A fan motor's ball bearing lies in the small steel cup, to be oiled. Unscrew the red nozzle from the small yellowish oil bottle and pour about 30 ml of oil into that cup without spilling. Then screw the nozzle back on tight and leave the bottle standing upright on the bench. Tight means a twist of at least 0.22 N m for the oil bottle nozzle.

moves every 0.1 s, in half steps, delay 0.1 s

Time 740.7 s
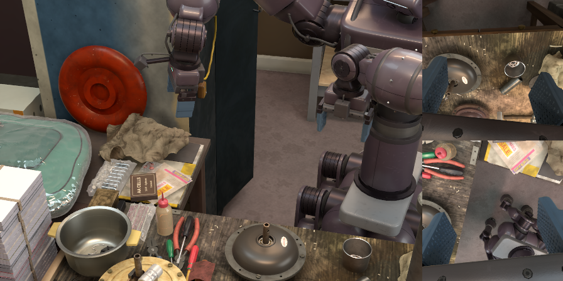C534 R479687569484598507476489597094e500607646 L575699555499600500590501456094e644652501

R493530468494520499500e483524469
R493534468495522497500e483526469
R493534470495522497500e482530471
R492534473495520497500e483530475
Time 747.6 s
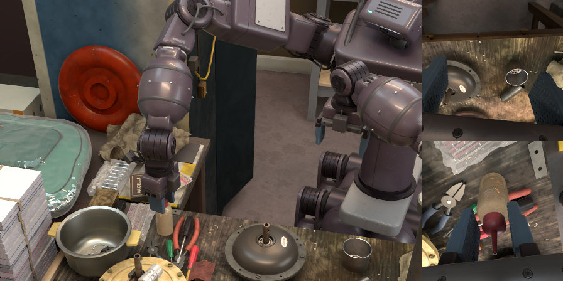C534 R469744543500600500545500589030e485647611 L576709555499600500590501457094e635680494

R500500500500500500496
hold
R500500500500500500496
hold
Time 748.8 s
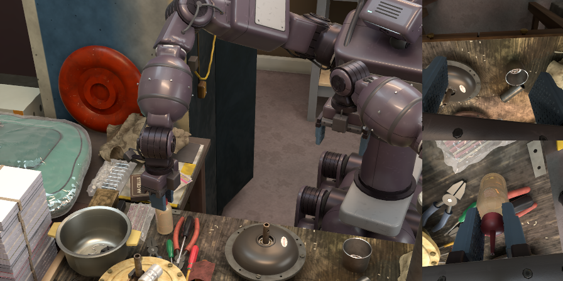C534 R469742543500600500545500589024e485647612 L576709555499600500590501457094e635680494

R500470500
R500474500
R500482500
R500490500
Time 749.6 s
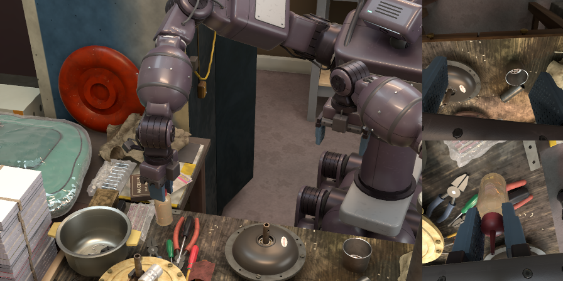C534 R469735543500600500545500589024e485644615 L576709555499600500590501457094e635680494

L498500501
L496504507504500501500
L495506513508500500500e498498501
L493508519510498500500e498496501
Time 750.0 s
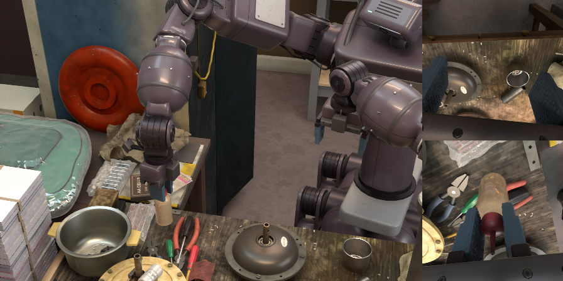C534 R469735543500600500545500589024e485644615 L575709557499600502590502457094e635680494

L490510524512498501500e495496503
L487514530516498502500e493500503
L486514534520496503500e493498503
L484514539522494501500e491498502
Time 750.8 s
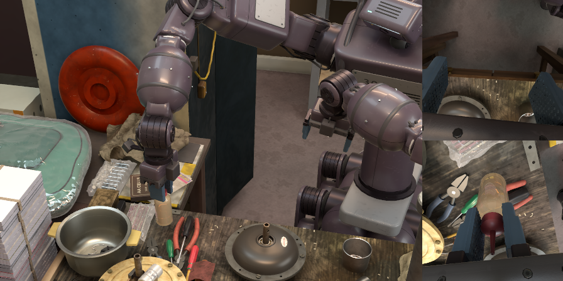C534 R469735543500600500545500589024e485644615 L569715571497595530593514465094e631679496

L473512553533488502500e488498505
L470510550534484502500e488496507
L469508552535482500500e486498507
L466508549535480500500e486500507
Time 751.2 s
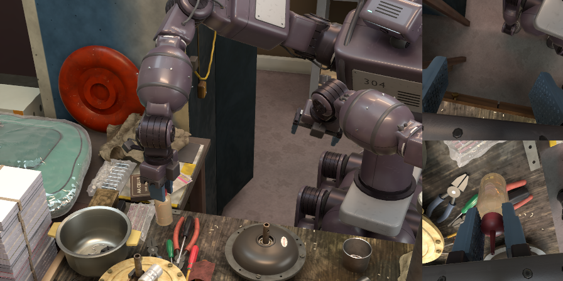C534 R469735543500600500545500589024e485644614 L563717583491585551595522480094e628678497

R500500500 L460506546537476501500e486498507
L457504541537472501500e486496507
L454504536535472500500e486498509
L452504530535470500500e486498509
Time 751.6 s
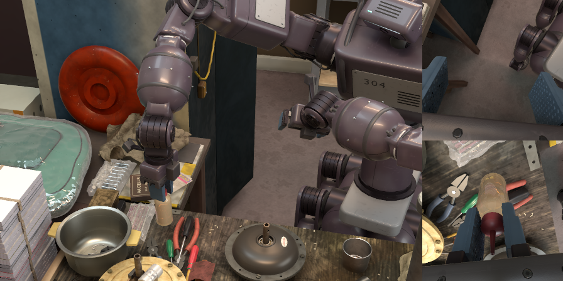C534 R469735543500600500545500589024e485644615 L554719592480569569597525503094e625678499

L450506521535466500500e486498507
L446506512533464500500e486498507
L444506503531464501500e484496508
L441508496530462503500e485494511
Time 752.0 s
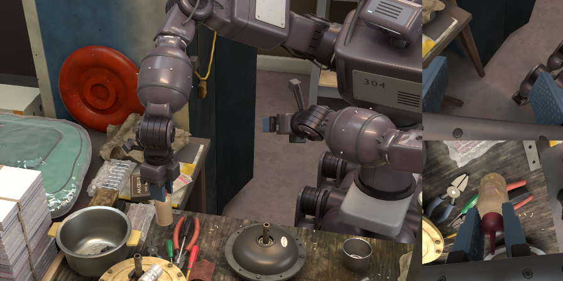C534 R469736543500600500545500589024e485644614 L543720596462551577593520532094e621678501

L444512487528460503500e485496511
L443512478526460502500
L445514471524458504500
L447514463521458505500
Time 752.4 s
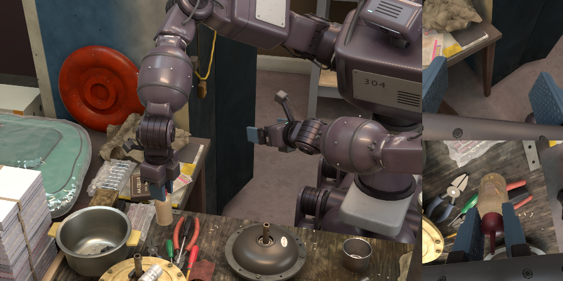C534 R469736543500600500545500589024e485644614 L531722593439534572579512561094e618677503

L452512458519460507500
L458516451517460508500
L460516443513460507500e487496509
L466514445511462507500e486492509
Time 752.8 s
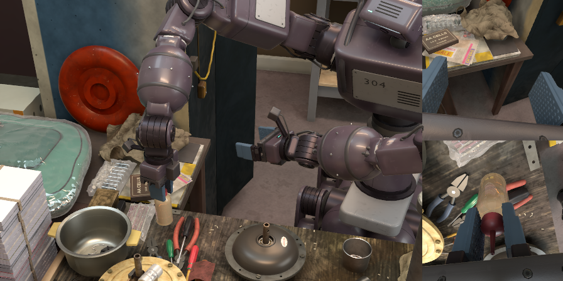C534 R469736543500600500545500589024e485644615 L521725583419522554557505582094e615676505

L472512446510464509500e485492511
L477514443510466511500e487496509
L481510442508468510500e490496508
L486510445506470508500e490496508
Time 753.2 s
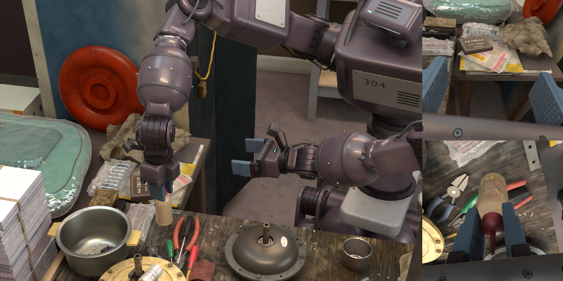C534 R469735543500600500545500589024e485644615 L515728571406512533534502594094e613675507

L488508448503472507500e492496508
L490506455502474509500e492498508
L496504458502478509500e492498506
L499504463503480507500e493498504
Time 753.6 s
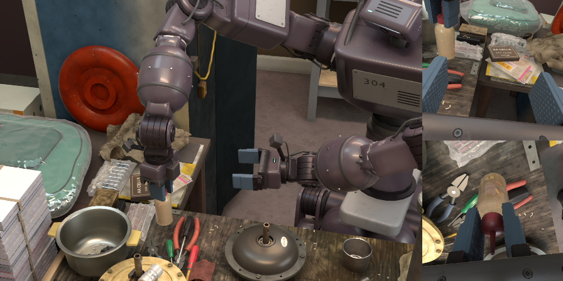C534 R469735543500600500545500589024e485643615 L513729561401505514514500599094e611674508

L498504467501484506500e495498503
L500502475499486506500e495500505
L500500482499490504500e497498503
L501500488501494502500e498500501
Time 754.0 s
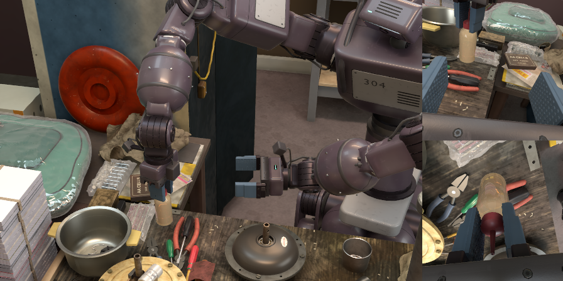C534 R469735543500600500545500589024e485644615 L513730554400501503503500600094e610674509

L500502492
L500502498500498500500
hold
hold
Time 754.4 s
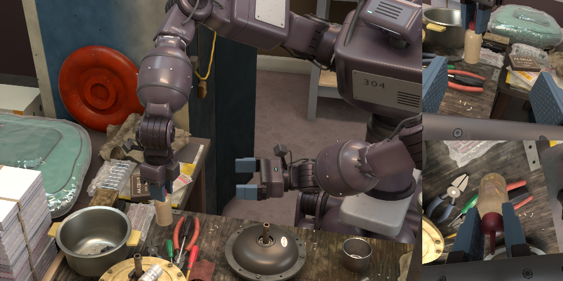C534 R469736543500600500545500589024e485644615 L513730553400500501501500600094e610674509

hold
hold
hold
hold
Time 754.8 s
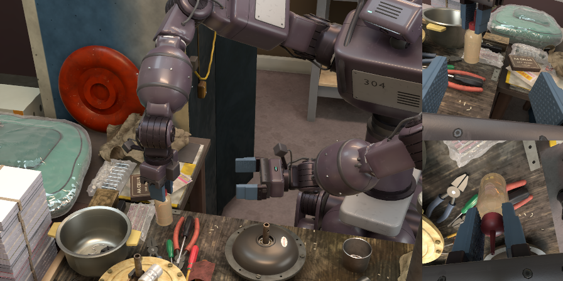C534 R469736543500600500545500589024e485644615 L513730553400500501501500600094e610674509

R506494501 L500500500500500500478
R512490503
R523482506
R535474508
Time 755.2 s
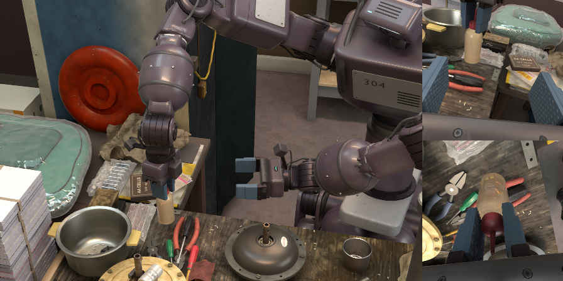C534 R470734543500600500545500589024e485643615 L513730553400500501501500600085e610674509

R552468514
R564464517
R577466520
R583472522
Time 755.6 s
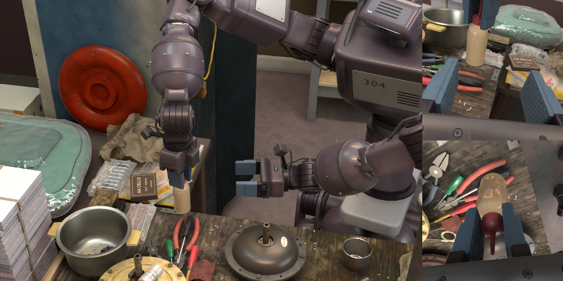C534 R482727546500600500545500590024e486638621 L513730553400500501501500600072e610674509

R583480524
R577486520
R566490518
R553492512
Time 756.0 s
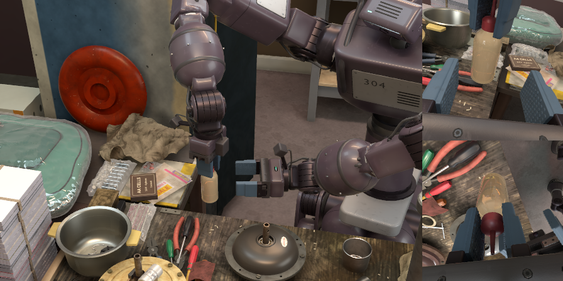C534 R499723551500600500545500589024e487634625 L513730553400500501501500600072e610674509

R533494508
R519496505
hold
R504500501
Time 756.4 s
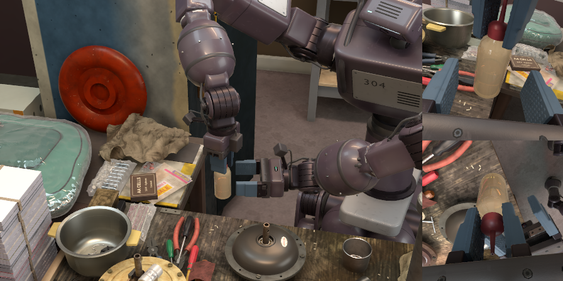C534 R506722553500600500545500589024e488632625 L513730553400500501501500600072e610674509

hold
hold
L494498499500500500497
L488498499
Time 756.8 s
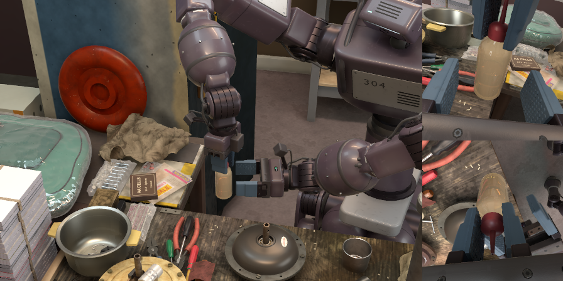C534 R506722553500600500545500589024e488632625 L513730553400500501501500600072e610674509

L479500501
L471500501
L465498500
L465498500500500500497
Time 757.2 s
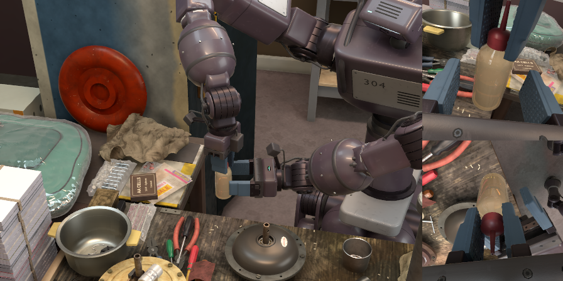C534 R506722553500600500545500589024e488632625 L507730553400500500500500600069e608675511

L475500502e486500515
Re495506505 L485500501500500500497
hold
L498502500500500500497
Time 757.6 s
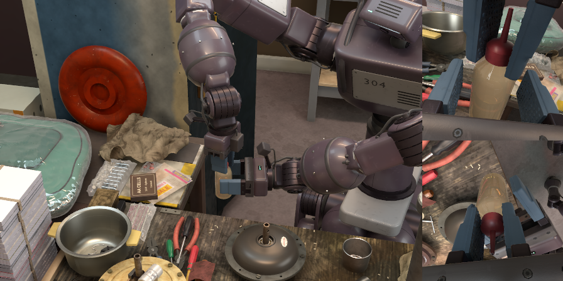C534 R506722553500600500545500589024e488632625 L503730553400500501501500600063e605675514

hold
L500498500500500500497
hold
L500500500500500500497
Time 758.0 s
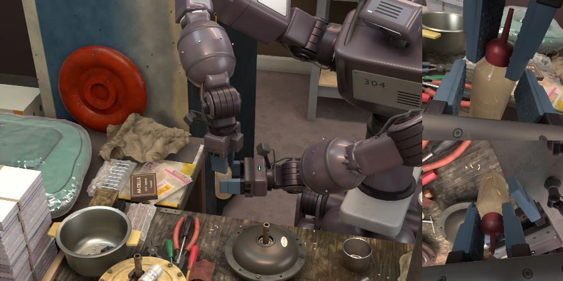C534 R506722553500600500545500589024e488632626 L502730553400500501501500600057e605676514

hold
L500500500500500500497
hold
L500500500500500500497
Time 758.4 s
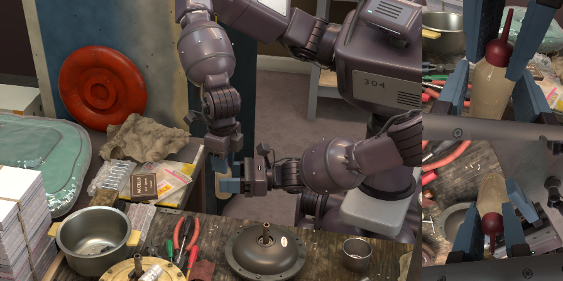C534 R506722553500600500545500589024e488632626 L502730553400500501501500600051e605676514

hold
L500500500500500500497
hold
L500500500500500500497
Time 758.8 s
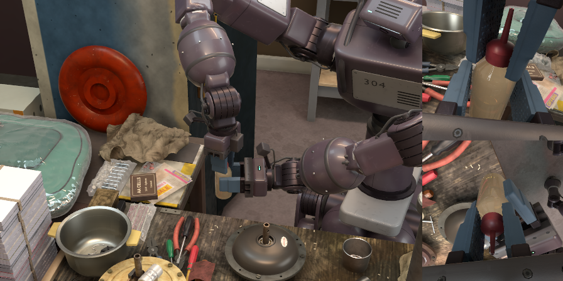C534 R506722553500600500545500589024e488632626 L502730553400500501501500600045e605676514

hold
L500500500500500500497
hold
hold
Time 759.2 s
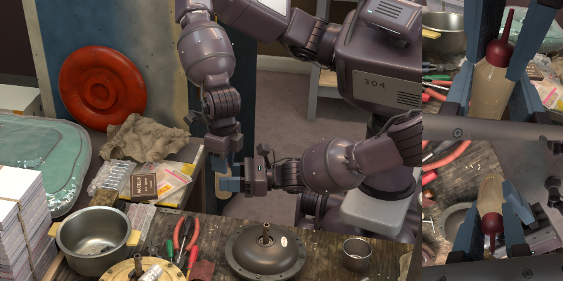C534 R506722553500600500545500589024e488632626 L502730553400500501501500600041e605676514

hold
hold
R500500500500492500500
R500500500500482500500
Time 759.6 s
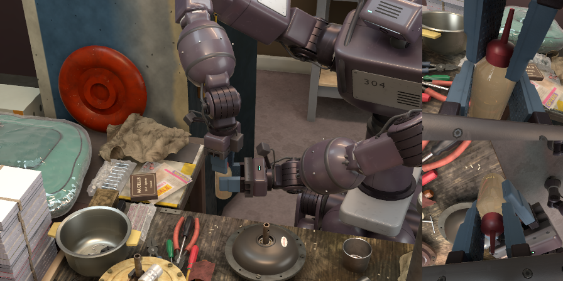C534 R506722553500600500544500590024e488632626 L502730553400500501501500600041e605676514

R500500500500464500500
R500500500500446500500
R500500500500424498500
R500500500500406498500
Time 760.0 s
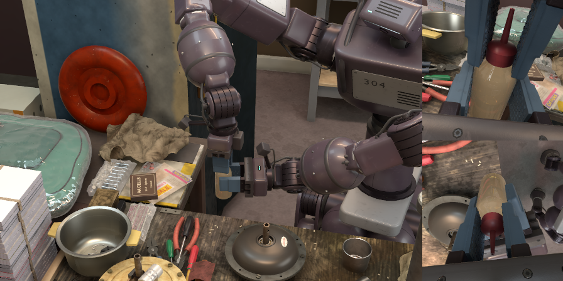C534 R506722553500600500515500599024e487633626 L503730553400500500500500600041e605676514

R498498500500396500500
R500498500500396500500
R500500500500396500500
R500500498500396500500
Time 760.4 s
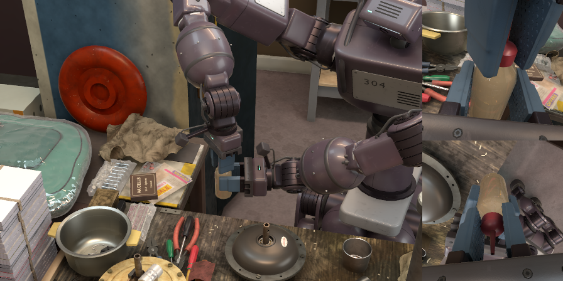C534 R506722553500600500444500583024e486635627 L502730553400500501501500600041e605676514

R500500500500396500500
R500500500500396500500e491512504
R500500500500396500500
R500500500500396500500
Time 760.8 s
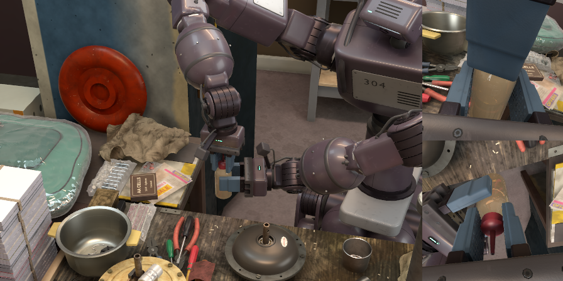C534 R506722553500600500402500520024e485637627 L502730553400500501501500600041e605676514

R500498500500396500500
R501498502500396500500
R500500500500396500500
R500500500500396500500
